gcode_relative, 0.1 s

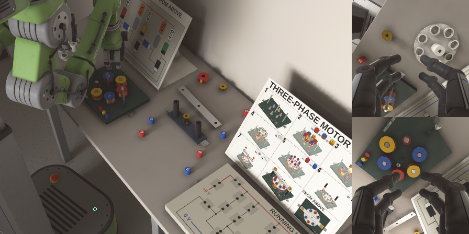R 391 -104 914, 1 -1 -100, 83 56 1, 34, tips 18 -24 146, 18 25 146, -18 25 146, -18 -25 147. L 375 135 890, 0 0 -100, 89 46 0, 32, tips 19 24 146, 18 -24 146, -18 -25 146, -18 25 147. Base. Camera -427 -1011 2005, 52 40 -75, 62 -79 0

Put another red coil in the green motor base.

T1 G91 G1 X3.6 Y-17.6 Z-0.5 A-0.2 B-0.2 C8.6 S33.1
T2 G91 G1 X0.0 Y0.0 Z0.0 A0.0 B0.0 C0.0 S32.7
